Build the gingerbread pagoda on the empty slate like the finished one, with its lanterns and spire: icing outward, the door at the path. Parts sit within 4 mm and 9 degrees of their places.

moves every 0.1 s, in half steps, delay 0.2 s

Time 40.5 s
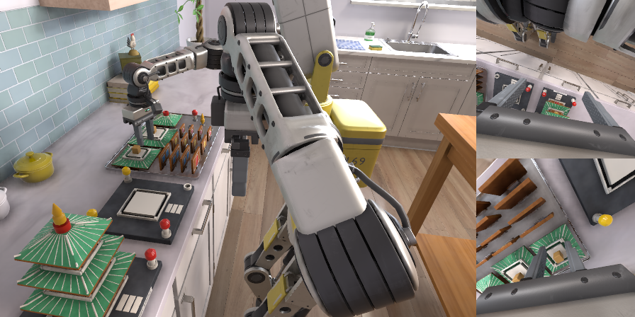C533 R429624472499600500451500413036e483566520 L498571354500600500497500400110e520550294

R545502625
R545502625
R543500626
R543500626
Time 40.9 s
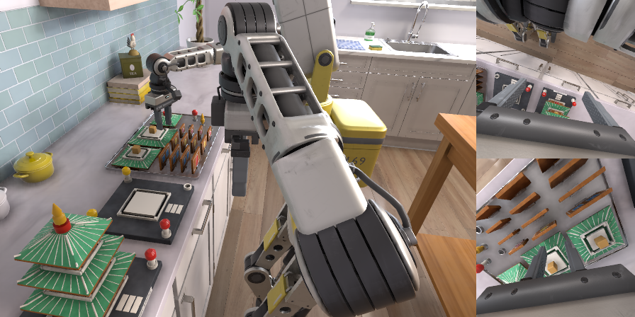C533 R438625500499600500451500413036e501569536 L498571354500600500497500400110e520550294

R543502626
R545502625
R545502625
R542504620
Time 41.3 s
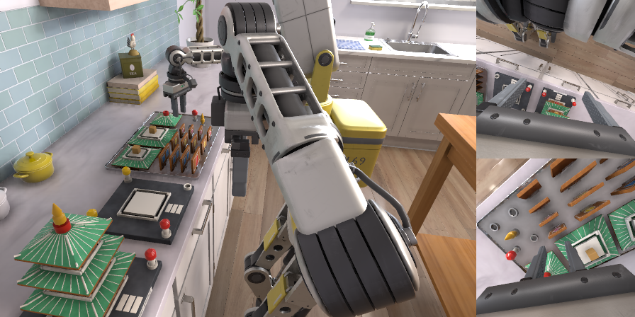C533 R448625527500600500451500413036e518573544 L498571354500600500497500400110e520550294

R537510608
R528518579500500498500
R513526540
R503524511
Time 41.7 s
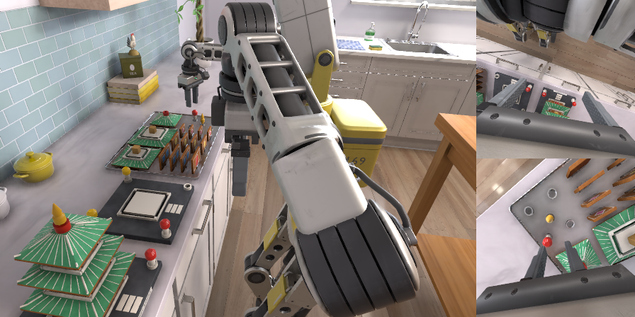C533 R456627550500600499451500413036e528576547 L498571354500600500497500400110e520550294

hold
hold
hold
hold
